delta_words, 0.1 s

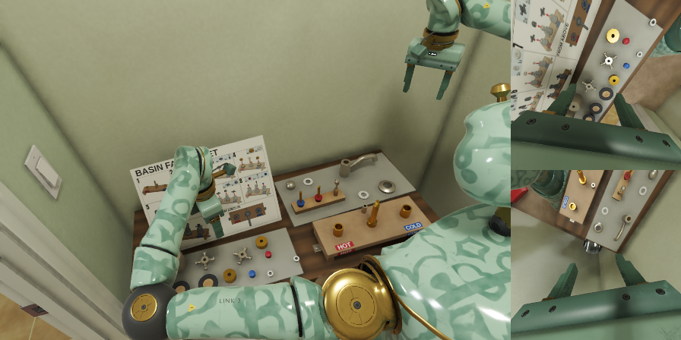R 386 451 708, 1 100 0, -80 1 59, 70. L -177 643 476, 1 100 0, 48 0 -88, 70. Base. Camera 1675, -7 70 71, 99 10 0

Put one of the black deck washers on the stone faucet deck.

R down 8 away 2 tipaway 0 L left 39 down 25 near 27 tipaway 0 B500500500
